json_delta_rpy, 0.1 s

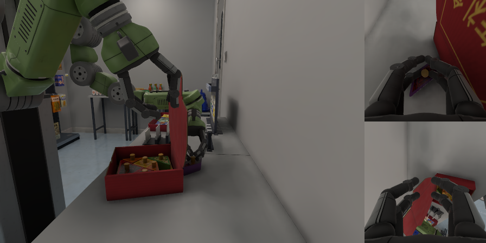R 541 -210 1029, 37 38 -85, -80 -33 -50, 24, tips 18 -20 146, 18 20 147, -18 20 147, -18 -20 146. L 568 49 820, 12 -75 -66, -99 -16 0, 0, tips 18 5 147, 18 -8 148, -18 -15 147, -18 16 147. Base. Camera 654 -579 1083, -19 96 -23, 98 20 1

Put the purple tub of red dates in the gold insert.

{"left": {"position": {"x": 6.5, "y": 5.0, "z": 7.1}, "rotation": {"roll": 0.0, "pitch": 0.1, "yaw": 2.7}, "thumb": {"thumb_x": 0.0, "thumb_y": -0.7, "thumb_z": -1.1}}}
